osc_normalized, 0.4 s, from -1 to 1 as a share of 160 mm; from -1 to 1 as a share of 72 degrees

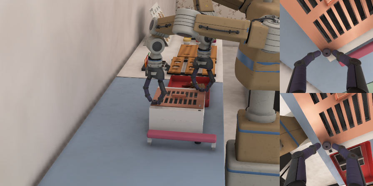R 257 -95 921, 0 0 -100, 89 -46 0, 30, tips 0 -24 146, 0 23 147. L 447 91 922, 0 0 -100, -84 55 0, 31, tips 0 24 146, 0 -23 146. Base. Camera 226 1775 1576, 16 -93 -35, -99 -17 0

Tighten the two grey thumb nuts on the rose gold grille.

[0.002, 0.000, -0.001, -0.001, 0.000, 0.503, 0.70, 0.000, 0.036, 0.000, 0.000, -0.043, 0.000, 0.000, 0.002, -0.002, 0.000, 0.001, 0.503, 0.67, 0.000, -0.039, 0.000, 0.000, 0.029, -0.004, 0.000, 0.000, 0.000]
